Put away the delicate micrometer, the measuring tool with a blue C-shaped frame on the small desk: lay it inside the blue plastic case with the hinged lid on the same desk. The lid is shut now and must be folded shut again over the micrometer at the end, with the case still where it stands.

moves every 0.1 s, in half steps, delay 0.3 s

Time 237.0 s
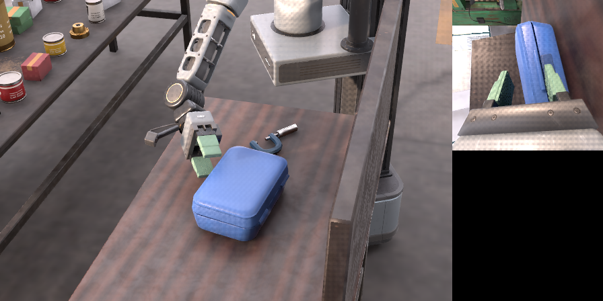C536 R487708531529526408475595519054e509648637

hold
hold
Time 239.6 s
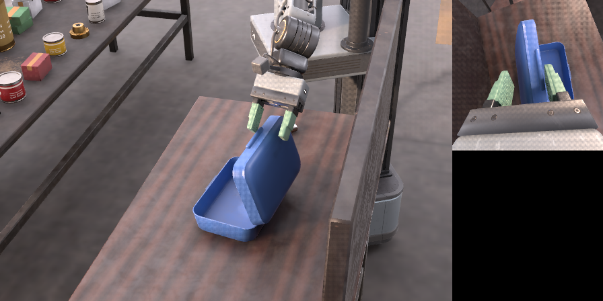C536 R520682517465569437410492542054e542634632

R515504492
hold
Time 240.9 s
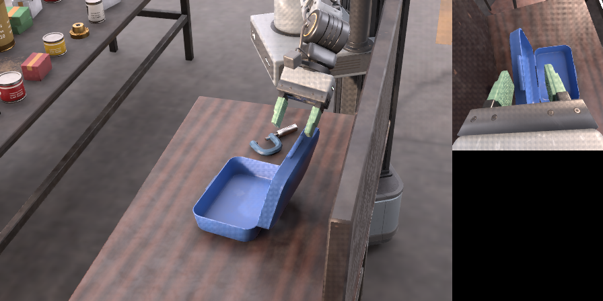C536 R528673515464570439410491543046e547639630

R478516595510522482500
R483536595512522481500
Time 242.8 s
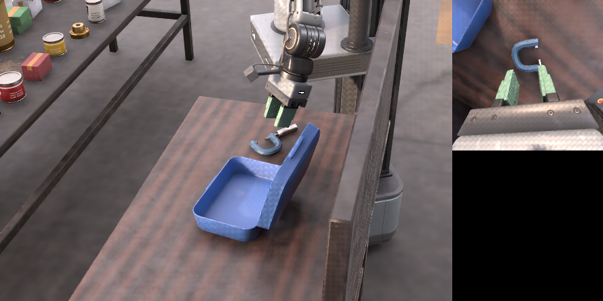C536 R524712575468593483453500588035e544612649

R513518530501496499500
R521530543500494500500
R521538545500492500500
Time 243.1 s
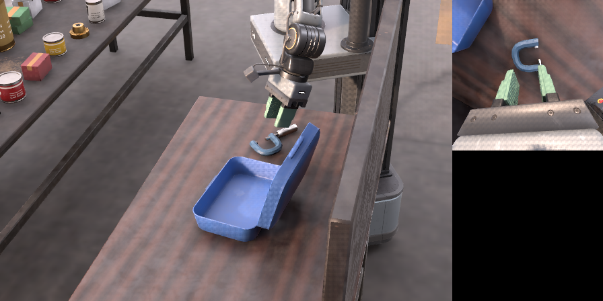C536 R525713576468593483453500588035e544612650

R515540532
R505536515500498500493
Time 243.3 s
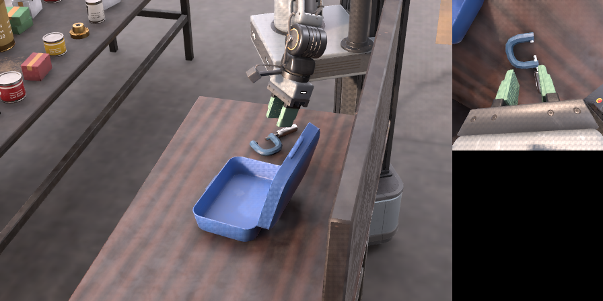C536 R527717582469593482450500587035e545611651

R502532504
R501526501
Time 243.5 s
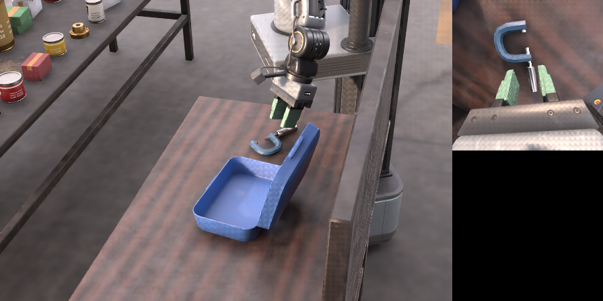C536 R528720585469593482449500586035e546611651

R501516501
R500504500
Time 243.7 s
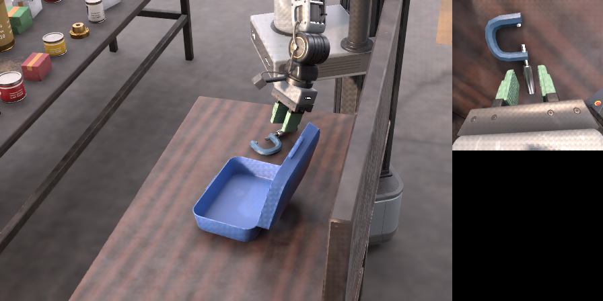C536 R529725585469593482449500586035e546612649

R500500500500500500493
hold
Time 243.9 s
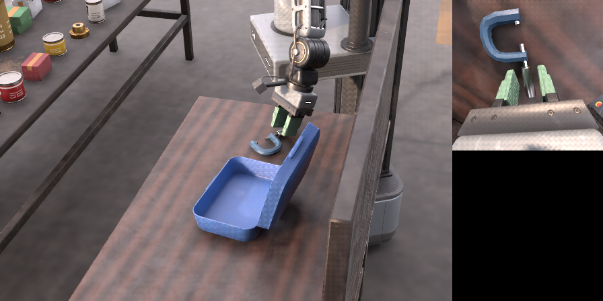C536 R529726585469593481449500586028e546613648

R500500500500500500493
hold
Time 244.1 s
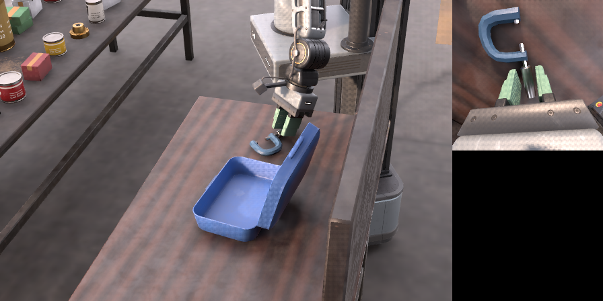C536 R529726585469593481449500586021e546613648

R499498501500500500493
hold
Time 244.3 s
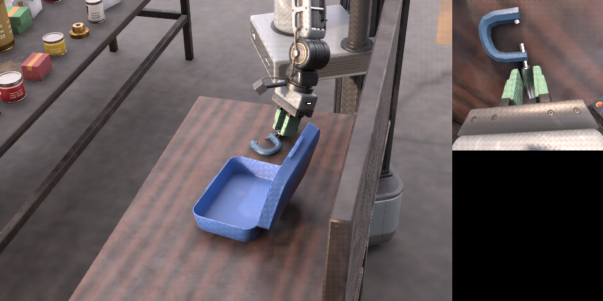C536 R529726585469593481449500586018e546613648

hold
hold
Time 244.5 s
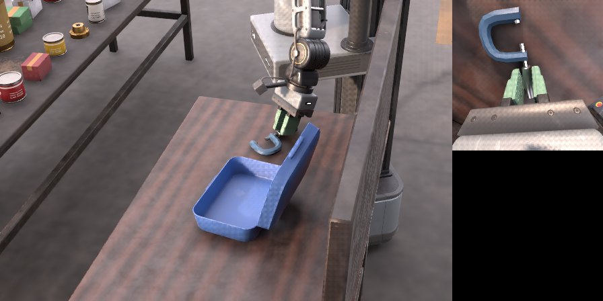C536 R529726585469593482449500586018e546613648

hold
R501480499
R497460495500498500500
R489446477500492500500
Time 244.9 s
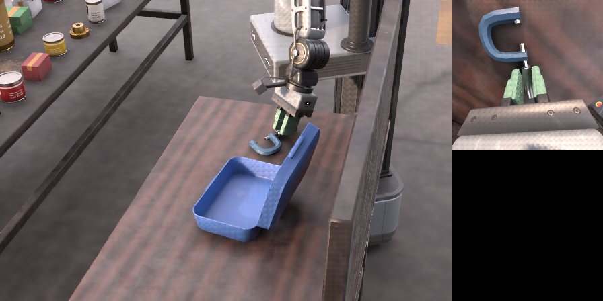C536 R529726585469593482449500586017e546613648

R479442455500486500500
R470444431499482501500
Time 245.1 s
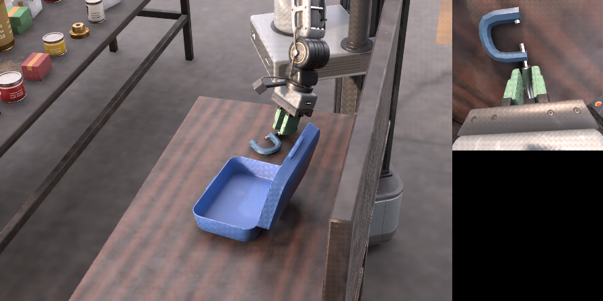C536 R529723585469593482448500586017e546611650

R461452417499480501500
R456466411499480501500
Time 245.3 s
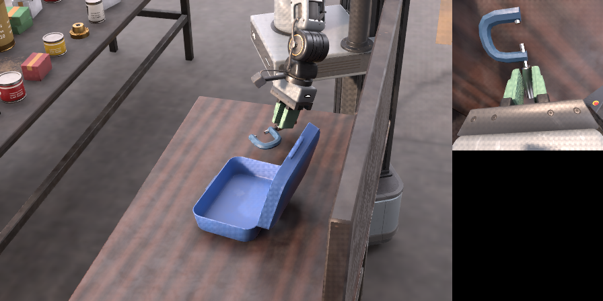C536 R527718582471594481445500584017e544611651

R454478406497480500500
R456492405497478500500
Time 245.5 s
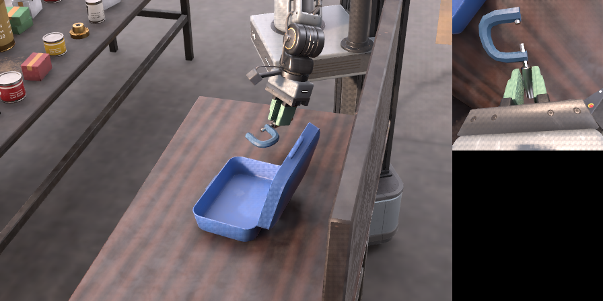C536 R522711571472594479438499578017e542612649

R454504404499478501500
R454508404497480503500
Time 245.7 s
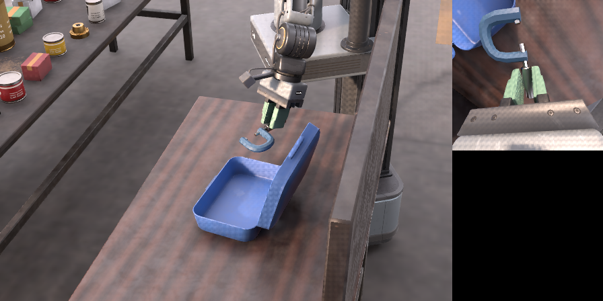C536 R519709564474594477433500575017e540617645

R457506406497480503500
R467508426499484501500
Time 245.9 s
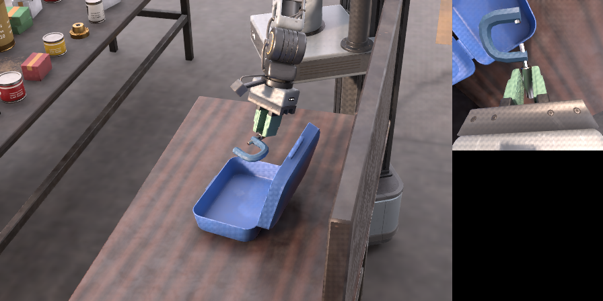C536 R514709553476594475427500569017e537625639

R476512449497488500500
R487508472
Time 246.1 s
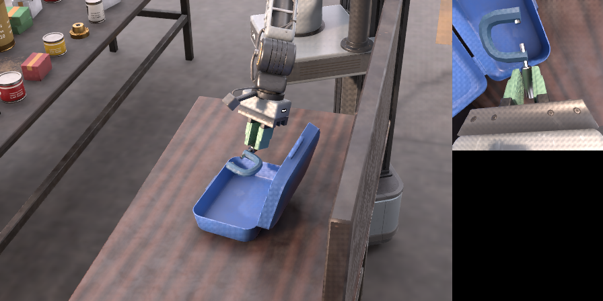C536 R509710543478594473422500563017e534635633

hold
hold
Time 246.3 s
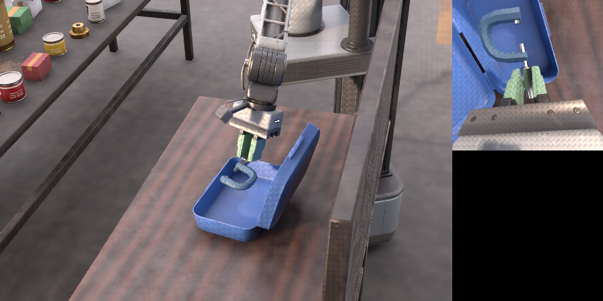C536 R506711534480594472418500558017e532644629

hold
R497512497499498501500
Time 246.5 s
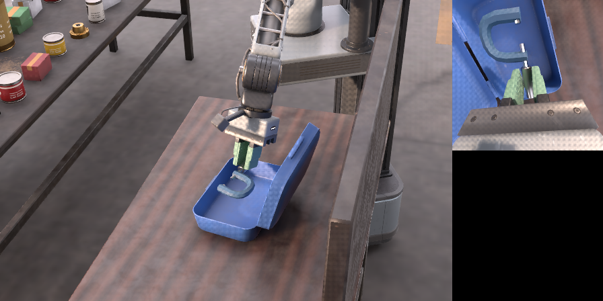C536 R505712533480594471418500557017e532646629

R493528493
R494544495
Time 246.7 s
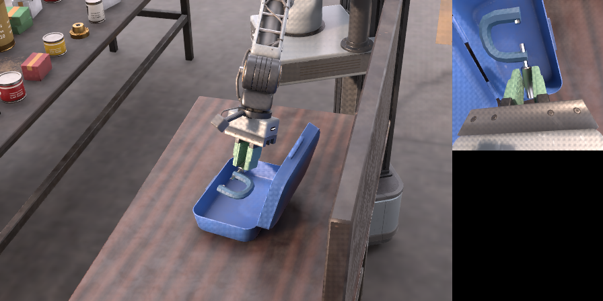C536 R505712533480593471418500557017e532646629

R497550497
R500542500
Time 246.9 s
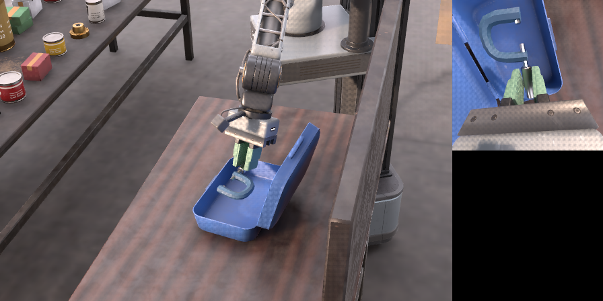C536 R504715533480593471418500557017e532648628

R500528500
R501518501
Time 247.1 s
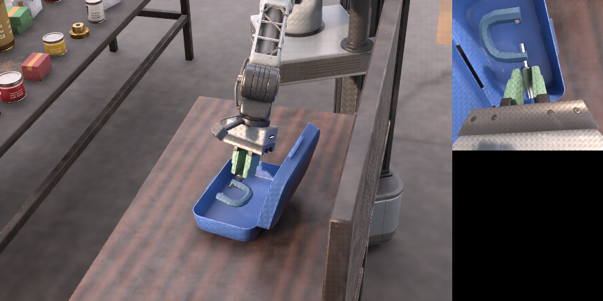C536 R504721532480593471418500557017e531652627

R501514501
R500508500
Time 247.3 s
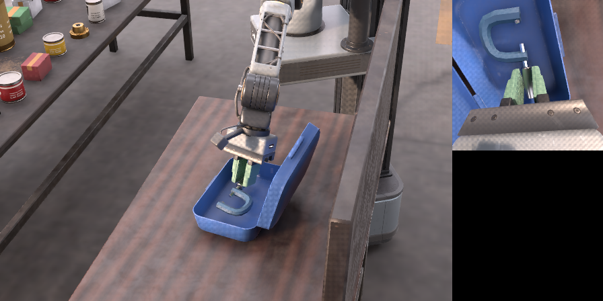C536 R504724532480593471418500557017e531653627

hold
hold
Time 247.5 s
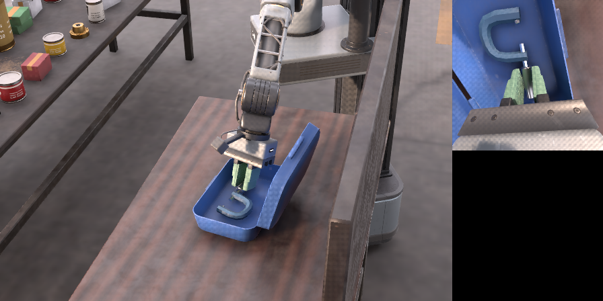C536 R504725532480593470417500557018e531654627

R500498500
hold
